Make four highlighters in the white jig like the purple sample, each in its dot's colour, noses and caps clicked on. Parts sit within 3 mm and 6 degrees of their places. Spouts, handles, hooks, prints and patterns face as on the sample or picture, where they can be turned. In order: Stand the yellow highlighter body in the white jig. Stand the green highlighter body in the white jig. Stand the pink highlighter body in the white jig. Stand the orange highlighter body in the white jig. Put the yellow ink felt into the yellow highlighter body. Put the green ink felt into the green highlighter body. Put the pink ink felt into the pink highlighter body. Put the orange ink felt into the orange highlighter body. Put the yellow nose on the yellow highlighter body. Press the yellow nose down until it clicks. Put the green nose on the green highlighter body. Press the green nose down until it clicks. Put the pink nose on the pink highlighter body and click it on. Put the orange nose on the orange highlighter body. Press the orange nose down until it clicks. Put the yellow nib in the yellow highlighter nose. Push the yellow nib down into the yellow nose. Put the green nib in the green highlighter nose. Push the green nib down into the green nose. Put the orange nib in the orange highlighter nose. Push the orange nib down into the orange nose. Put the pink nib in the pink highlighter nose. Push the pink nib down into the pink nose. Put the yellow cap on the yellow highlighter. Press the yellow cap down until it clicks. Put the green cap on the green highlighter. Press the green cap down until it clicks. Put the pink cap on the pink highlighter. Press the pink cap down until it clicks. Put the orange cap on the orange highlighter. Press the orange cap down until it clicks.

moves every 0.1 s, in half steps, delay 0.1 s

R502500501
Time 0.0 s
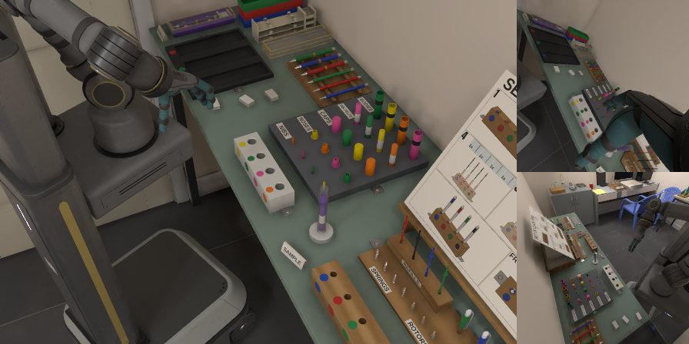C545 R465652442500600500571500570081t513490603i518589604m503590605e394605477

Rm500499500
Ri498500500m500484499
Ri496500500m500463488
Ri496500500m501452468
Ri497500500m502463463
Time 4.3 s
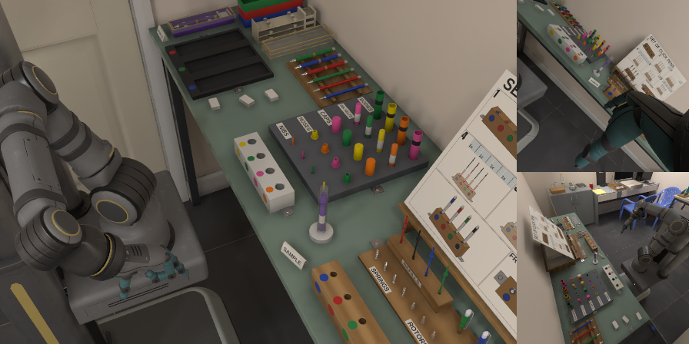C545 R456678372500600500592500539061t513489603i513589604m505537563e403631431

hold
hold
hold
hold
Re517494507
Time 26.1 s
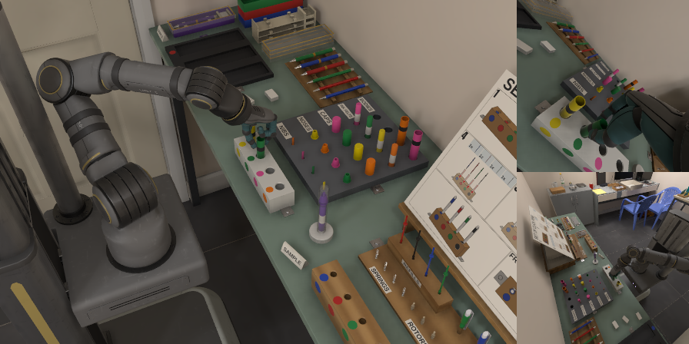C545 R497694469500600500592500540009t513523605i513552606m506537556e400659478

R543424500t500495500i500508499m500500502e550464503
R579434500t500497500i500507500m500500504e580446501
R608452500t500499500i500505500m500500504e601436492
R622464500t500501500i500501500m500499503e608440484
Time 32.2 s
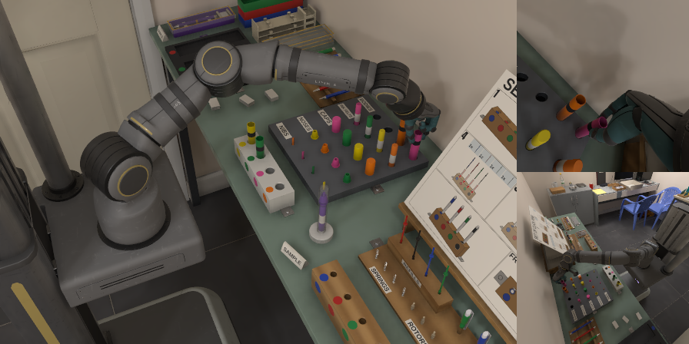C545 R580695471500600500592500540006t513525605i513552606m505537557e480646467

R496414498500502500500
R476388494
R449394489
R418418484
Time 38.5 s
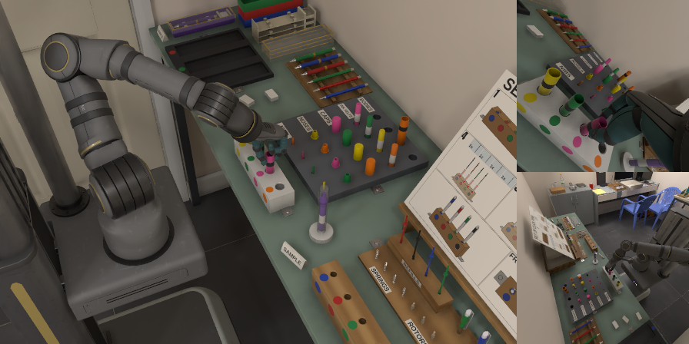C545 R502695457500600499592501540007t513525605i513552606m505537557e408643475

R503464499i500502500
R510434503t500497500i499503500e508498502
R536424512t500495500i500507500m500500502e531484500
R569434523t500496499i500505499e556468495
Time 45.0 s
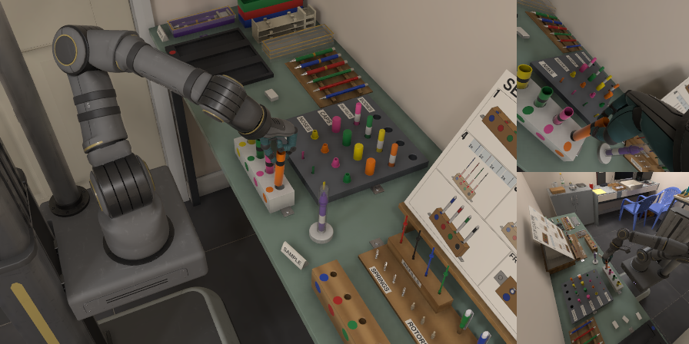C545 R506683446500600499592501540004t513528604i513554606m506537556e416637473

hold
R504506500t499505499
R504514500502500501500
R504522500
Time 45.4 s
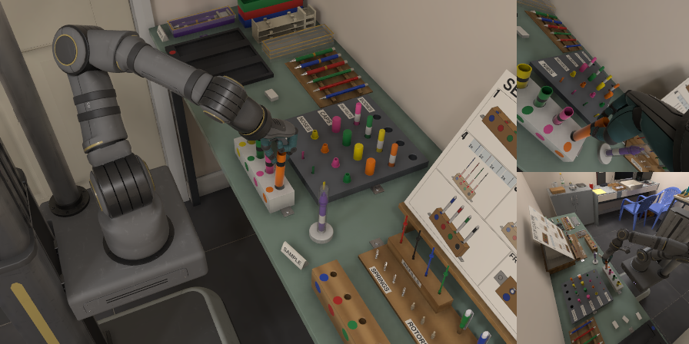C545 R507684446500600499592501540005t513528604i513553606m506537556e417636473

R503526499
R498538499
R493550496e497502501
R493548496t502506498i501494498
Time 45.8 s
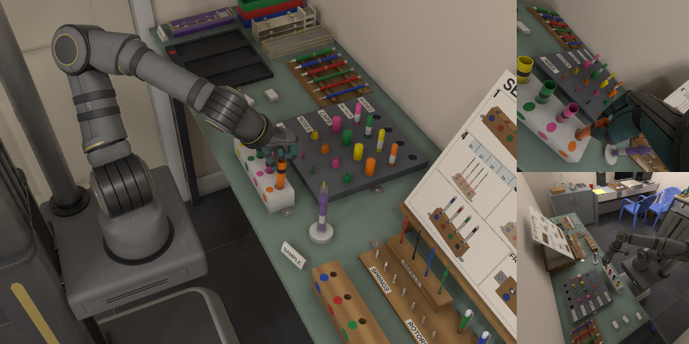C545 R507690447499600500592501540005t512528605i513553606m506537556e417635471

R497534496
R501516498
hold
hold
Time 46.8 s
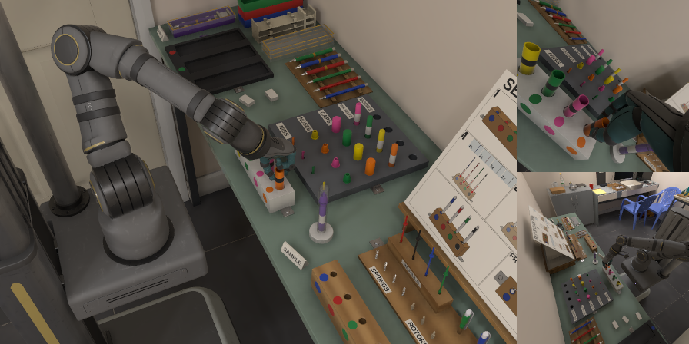C545 R506695446499600500592501540007t513526605i513554605m506537556e417635471

R543436522t500494500i500504500m500500501e522494500
R576454540m500500502e545482492
R599476552m500500505e561472482
R606486557e571474480
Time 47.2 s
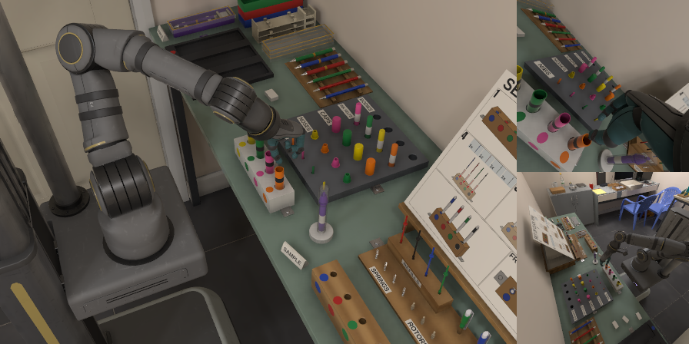C545 R512685450499600500592501540013t513522605i513558605m506537557e420634471

R607492558m500500504e575480482
R607496558e581492488
R609500559e585506497
R609504559e590520509
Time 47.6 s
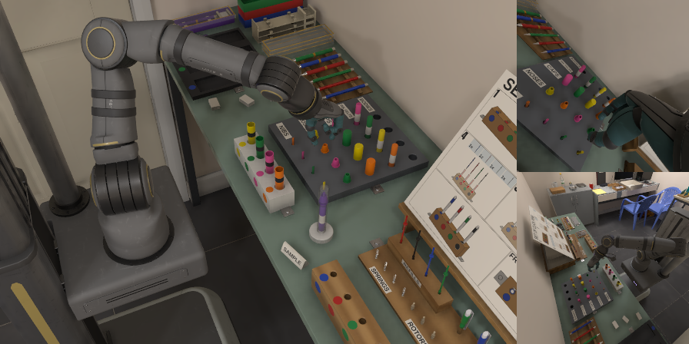C545 R531683460498600499592502540015t513520605i513559605m506536562e434631468

R609508559e593534517
R606518557
R599536552
R587552545
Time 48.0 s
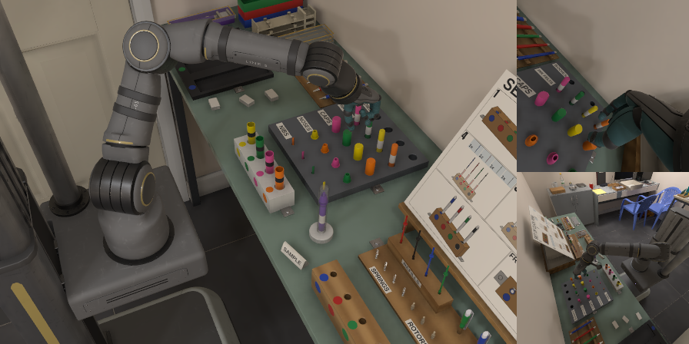C545 R551684471499600499592502540015t513520605i513559605m506537562e452636470

R557558529
R527556514
R507536504
R501518498
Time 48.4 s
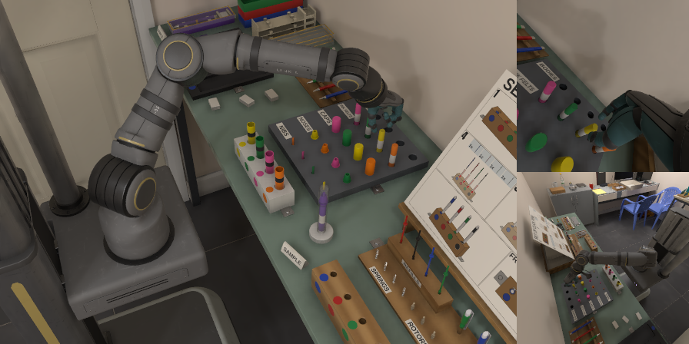C545 R563694477499600500592501540015t513520605i513559605m506537562e462644472

hold
hold
hold
Rt500506500i500495500
hold
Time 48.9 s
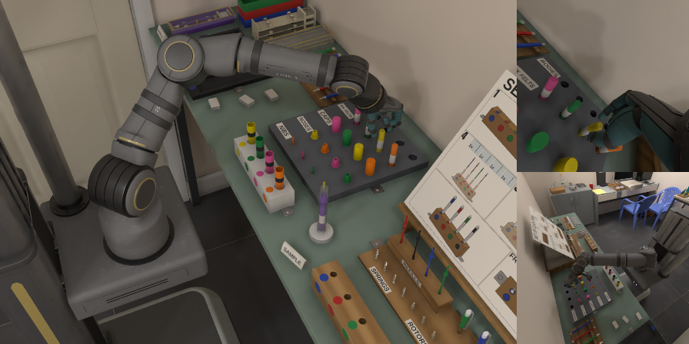C545 R563696477499600500592501540015t513520605i513559605m506537562e462644472

Ri500495500
Rt500505500i500495500
Rt500504500i500495500
Rt500505500i500495500
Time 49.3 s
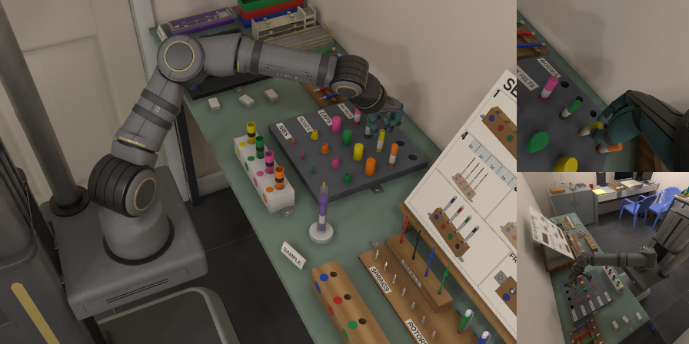C545 R563696477499600500592501540006t513526605i513553605m506537562e462644472

Rt500505500i501494500
Rt500503499i500497499
Rt501504498i501496498m500500498
Rm500500497
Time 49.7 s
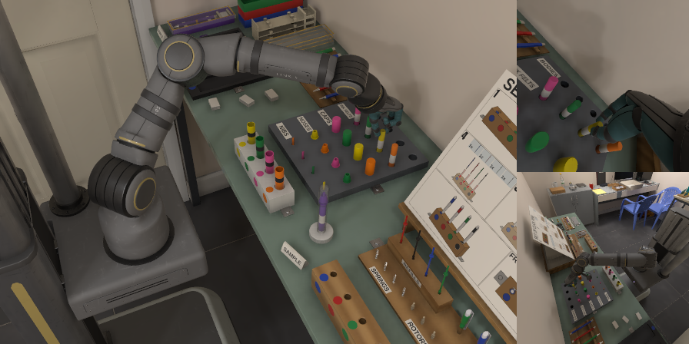C545 R563696477499600500592501540002t513528605i513550606m506537562e462644472

R500482500t500506498i501494498
R500450500501500498500t500506499i501494499m500500497
R478426502
R443420502
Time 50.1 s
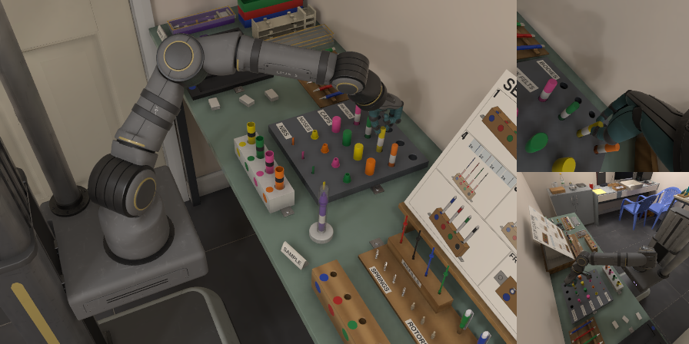C545 R563693477499600500592500540002t513529604i513550605m506537559e462644472

R408428504
R387442505e390456499
R380456505499500502500
R377464504
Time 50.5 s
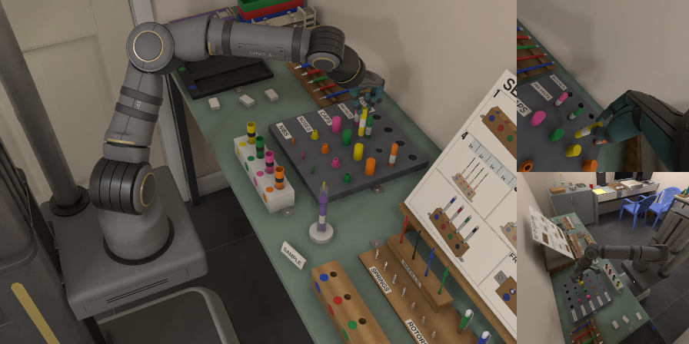C545 R549679478501600500592499540002t512529605i514550606m506537558e448636471

R374468504e377492499
R372470503e378510504
R373474506e380528510
R373476506e384540507
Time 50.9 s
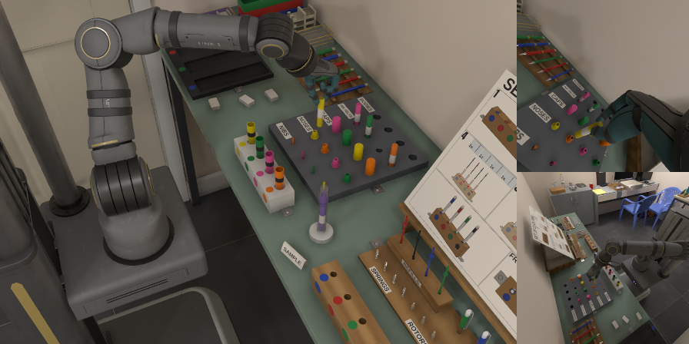C545 R526673479501600500592499540002t512529605i514550606m506537558e425634471

R371480505e389560514
R369484504e399586529
R390496504e420590533
R421508504e448576527
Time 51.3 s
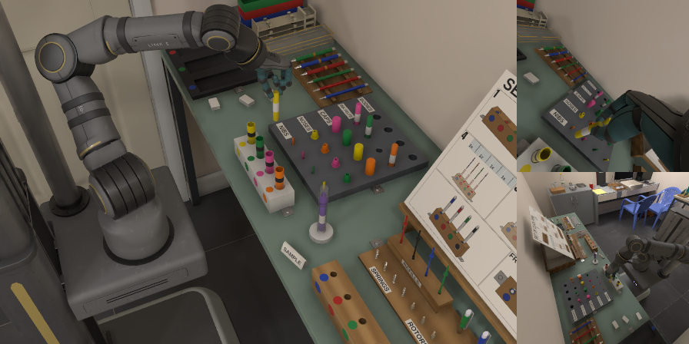C545 R502670480501600500592499540002t512529605i514550606m506537558e404644474

R458514503e473548517
R482510500e491524509
hold
hold
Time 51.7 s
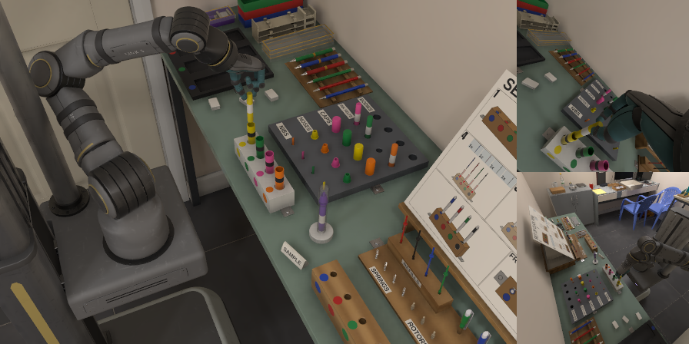C545 R491671481500600500592500540002t512529605i514550606m506537558e397654478

Rt502506498
hold
R504502500
R505508498
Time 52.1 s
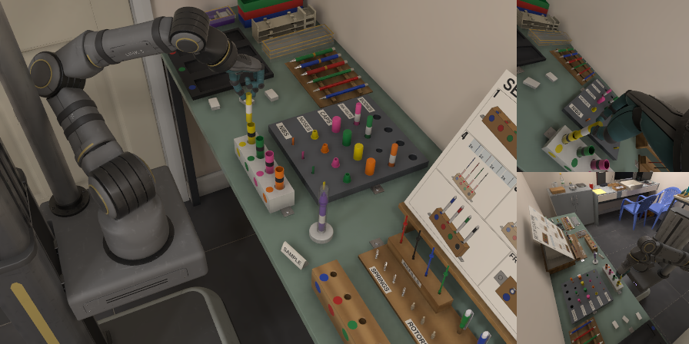C545 R491671481500600500592500540002t513529605i514550606m506537558e397655478

R505516498
R504522497
R501532498
R501546498e491526509
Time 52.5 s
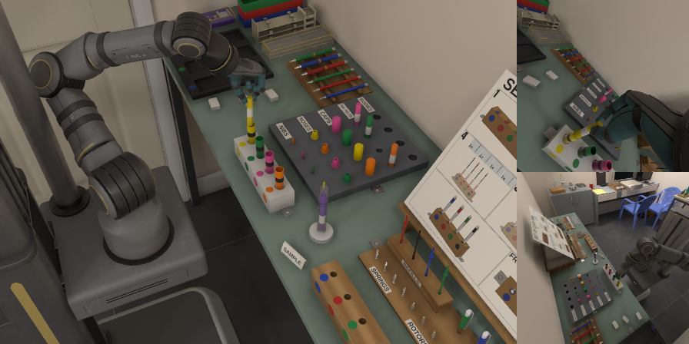C545 R492674481500600500592500540002t514529604i514550606m506537558e397655478

R500558500e491534513
R501566498e492540516
R501558498e494534512
R501542498e495526509
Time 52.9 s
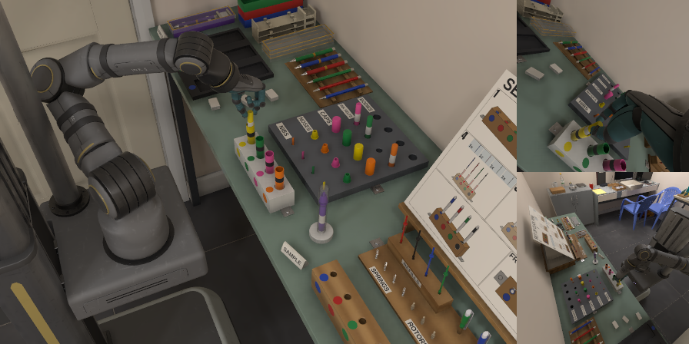C545 R491685481500600500592500540002t514529604i514550606m506537558e395660479

R501522498
hold
R503502499
R503500499
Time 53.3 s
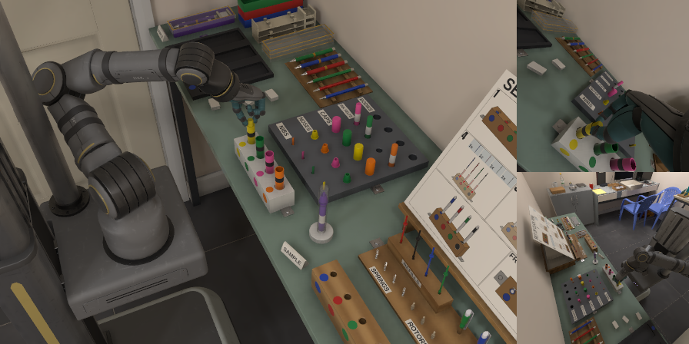C545 R491689481500600500592500540002t514529604i514550606m506537558e395663481

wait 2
Rt500503499i500497499
R503498499t499500500i500499500
R503496499t500499500i500501500
R505492498t500498500i500502500
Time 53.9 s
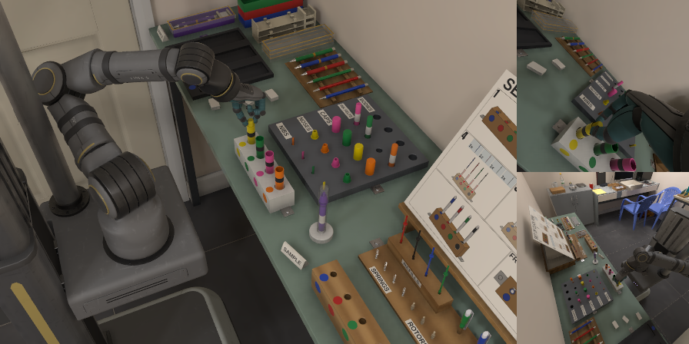C545 R491689481500600500592500540002t513528605i513550606m506537558e395663481

R522478500t501498500i500503500e513464493
R543466504t501497500i500503500e533442492
R575470507t500496500i500505500m500500502e562434503
R598482510m500499503e585444515
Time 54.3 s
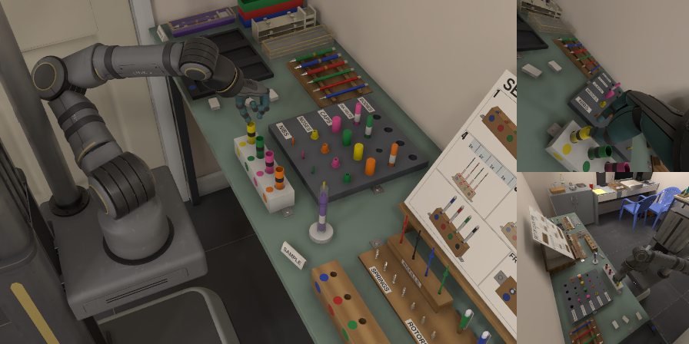C545 R495686481500600500592500540006t514526605i513553606m506537558e397658480

R611496512e599452518
R615500512t499499500m500500502e603460515
R615504512m500500502e604468511
R615508512e605478507
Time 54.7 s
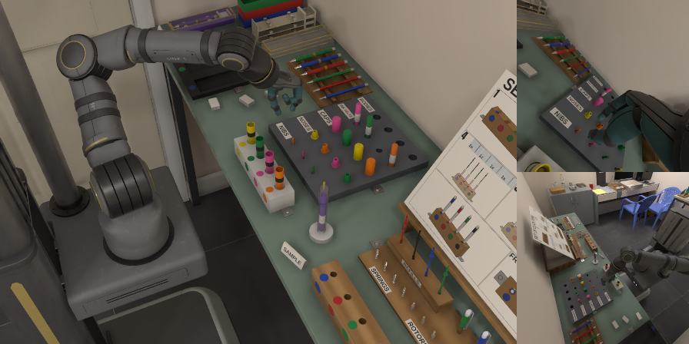C545 R513684483499600499592501540011t513523605i513557606m506536561e415648482

R613510512m499501501e605488502
R613512512e606498501
R613514512e607508497
R613518512e607518494
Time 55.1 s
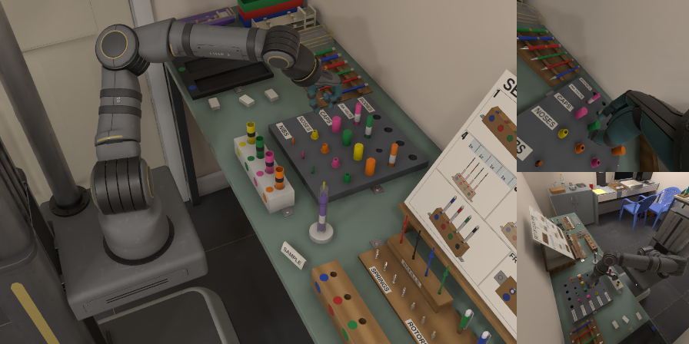C545 R534685486499600499592501540011t513523605i513557606m505537562e434645483

R611526512e604528491
R602534512e596534489
R569544506
R533548501
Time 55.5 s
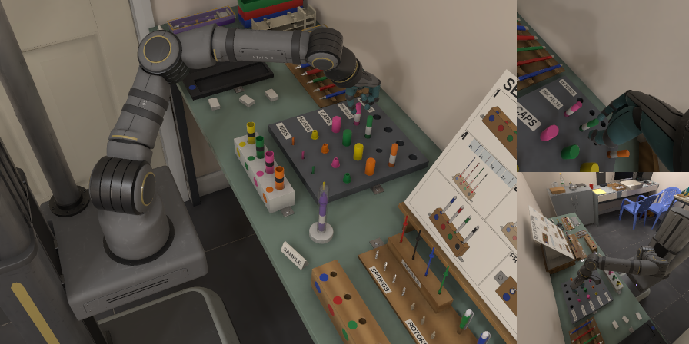C545 R554689488499600499592501540012t513523605i513557606m505537562e454650482

R507536499
hold
hold
hold
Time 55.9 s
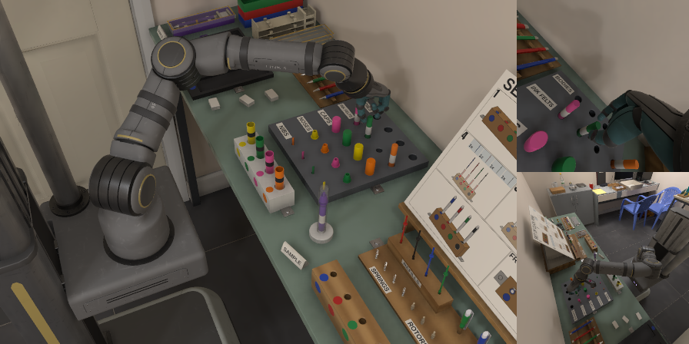C545 R558696488500600500592500540012t513523605i513557606m505537562e457652482

hold
Rt500506500i500493500
hold
Ri500492500
Rt500505499i500492499
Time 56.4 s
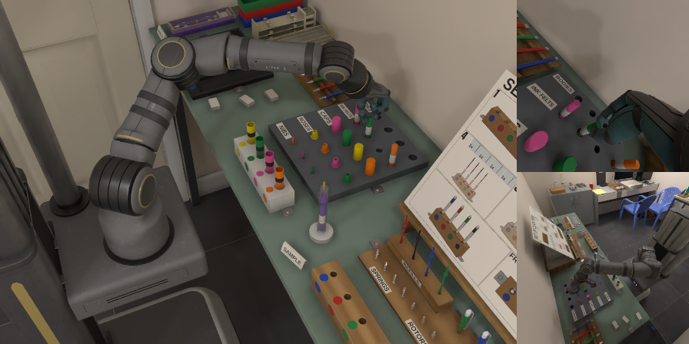C545 R558696488500600500592500540005t513527605i513552606m505537562e457652482

Rt500502499i500496498
Rt501505499i501494498m500500499
R501482498t500505498i501495498m501500497
R501450498
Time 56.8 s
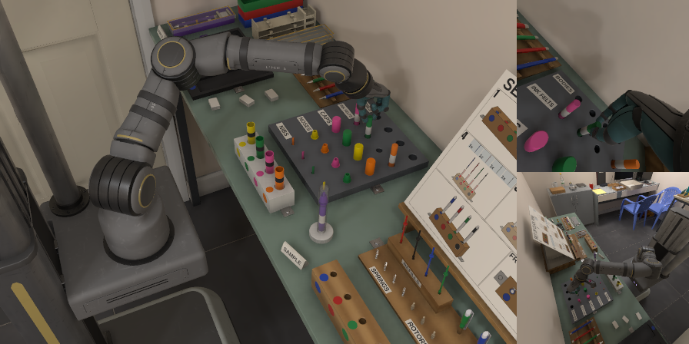C545 R558696488500600500592500540003t513527605i513549606m505537562e457652482

R484424492t500505499
R453418482m500500498
R423430474e429462502
R406444469e413466502
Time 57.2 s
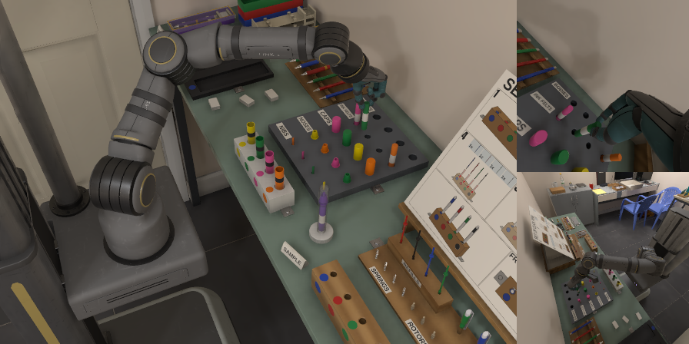C545 R553683487500600500592500540003t513527605i513549606m506537559e454648480

R399454465e405472500
R394462465e402478499
R392468464e403486497
R392472464e404496498
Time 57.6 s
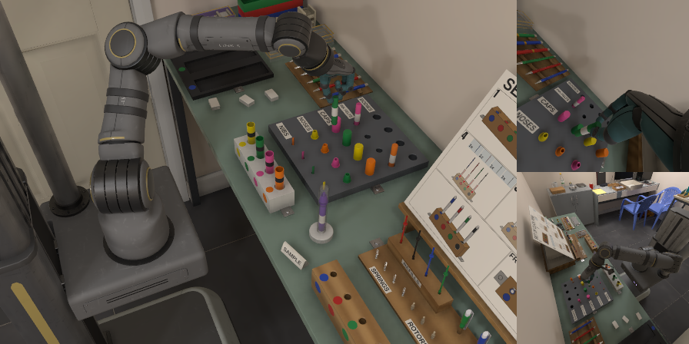C545 R534675481501600500592499540003t513527605i513549606m505537558e438642480

R391474462e407508497
R391476462e409516498
R389482463e411526499
R389486463e413534498
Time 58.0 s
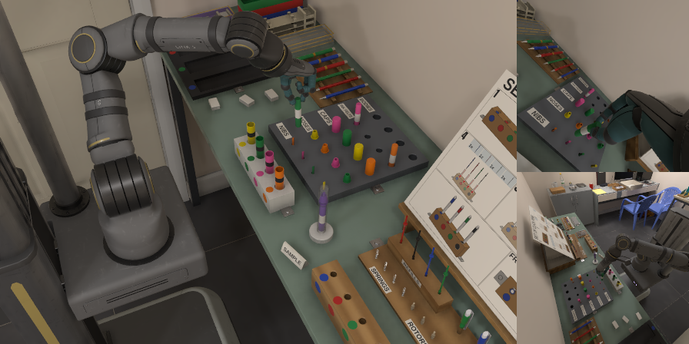C545 R514670474501600500592499540003t513527605i513549606m505537558e420643480

R404496468e427536498
R431508477e446532499
R462514487
hold
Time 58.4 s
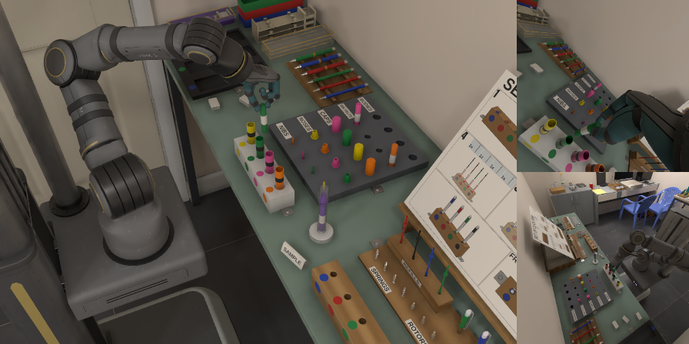C545 R498670469501600500592499540003t513527605i513549606m505537558e407649480

R497504496
hold
hold
R498506499
R496514498
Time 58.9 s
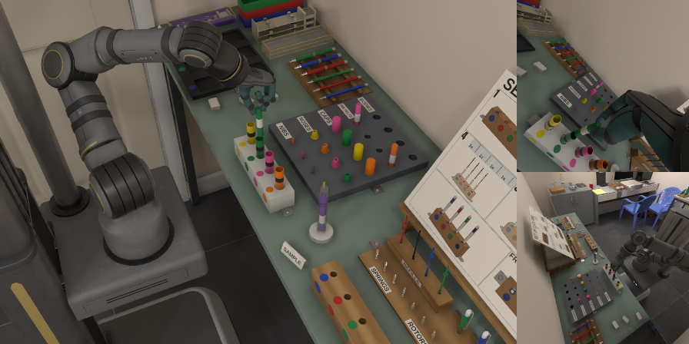C545 R497671469500600500592500540003t513527605i513549606m505537558e405650480

R498520499
R500524500
R503538499
R504552500e490516506
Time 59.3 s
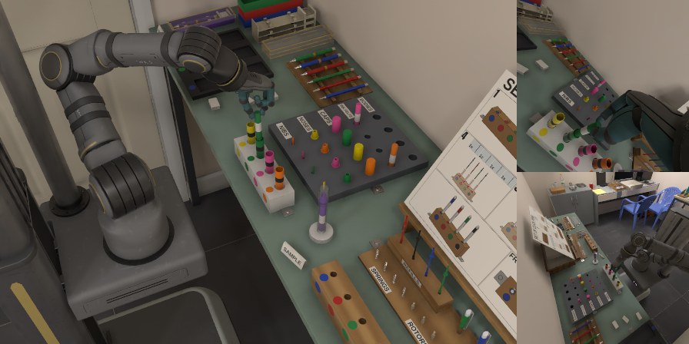C545 R496674469500600500592500540003t513527605i513549606m505537558e403651480

R504566500e490518506
R504566500e490518506
R503552499
R503532499
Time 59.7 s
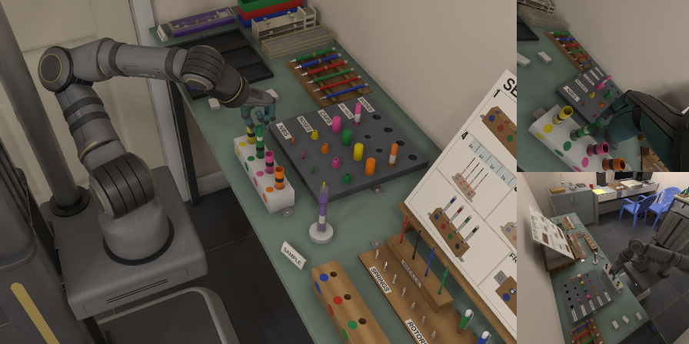C545 R497685469500600500592500540003t513527605i513549606m505537558e402654480

R501516498
hold
hold
hold
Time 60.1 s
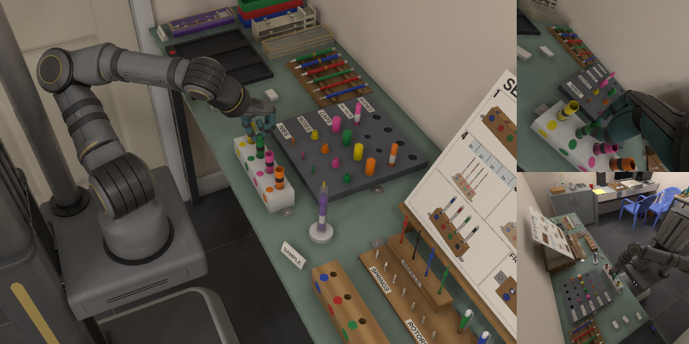C545 R497689469500600500592500540003t513527605i513549606m505537558e401655480

Rt500503499i500498499
R502498501t500501500i500499500
Rt500499500i500501500
R506494501t500498500i500502500
R520478508t500497500i500502500
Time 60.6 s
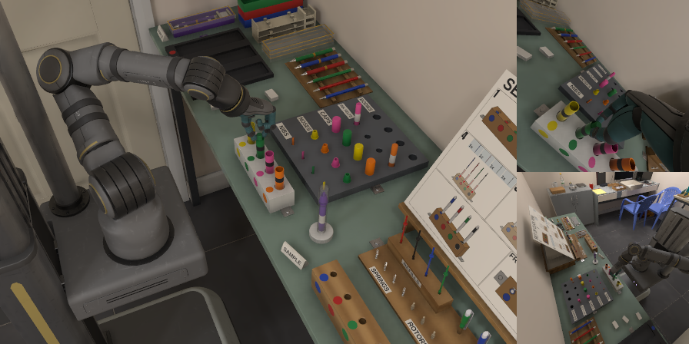C545 R497689469500600500592500540005t512526605i513550606m505537558e401655480

R540464518t500497500i500503500
R571468537t500496500i499506500m500500502e559470513
R596484550m500499503e579470516
R611498560t500499500i499503500e593474517
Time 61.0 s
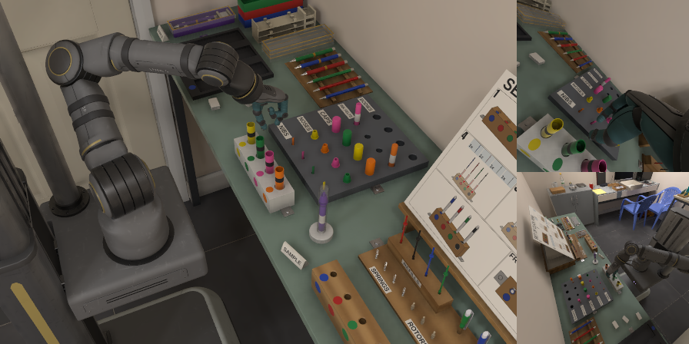C545 R505684474500600499592501540010t512523605i513554606m506537559e407651481

R616504563i500501500m500500502e596480514
R616508563e599488513
R616510563m500500501e602500512
R616514563e603510510
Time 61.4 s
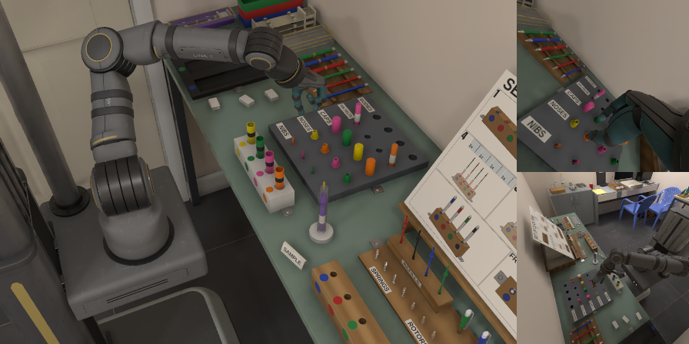C545 R526685485499600499592501540012t512522605i513556606m506537561e424647484

R614518562e605522507
R613526561e604532504
R605536554
R571546537
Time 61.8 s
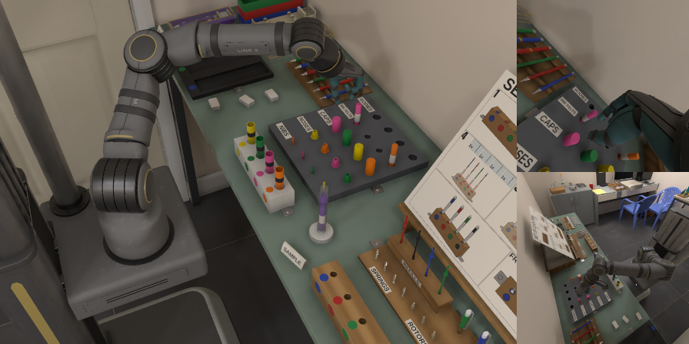C545 R546688496499600499592501540011t512522605i513556606m506536562e444650485

R535548516
R510536503
hold
R501504498
